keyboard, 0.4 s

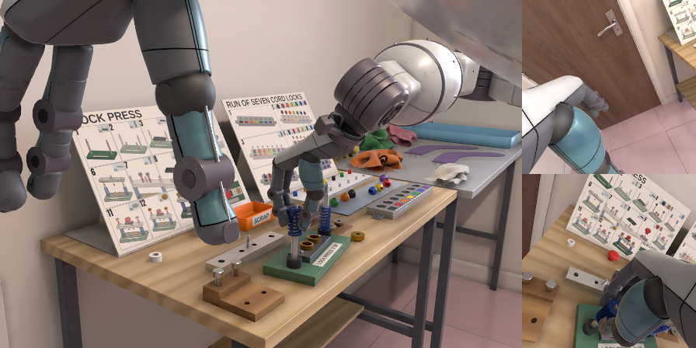R 66 275 788, -2 100 1, -65 -2 76, 15, tips 21 41 153, 34 76 154, 9 77 154. L -86 80 269, 0 100 0, 88 0 -47, 119, tips 22 14 152, 30 -130 154, 6 -130 154. Base. Camera 387, 0 24 97, 100 -2 0

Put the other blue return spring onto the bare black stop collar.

R> f36 x15
